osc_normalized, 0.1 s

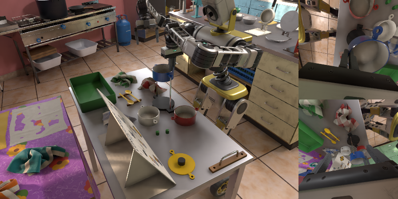R 332 -283 309, 11 41 -91, -97 26 0, 110. L 305 -50 224, -1 0 -100, 100 -3 -1, 5. Base. Camera 904 879 757, -36 -75 -56, -89 46 -4

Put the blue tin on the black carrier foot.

[0.000, 0.000, 0.000, 0.000, 0.000, 0.000, -1.00, 0.000, 0.000, -0.006, 0.000, 0.000, 0.000, 1.00, 0.000, 0.000, 0.000]
